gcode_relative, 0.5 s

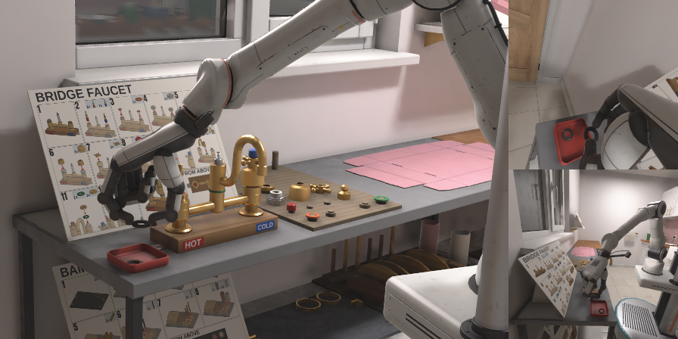R 457 525 63, -8 4 -100, 45 89 0, 12, tips 24 41 155, 25 88 157, 9 62 94, -14 59 84, -31 58 76. Base. Camera -927 921 559, 88 -39 -26, -39 -92 4

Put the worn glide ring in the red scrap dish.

G91 G1 X-1.5 Y2.7 Z-13.5 A0.0 B0.0 C0.0 S0.0
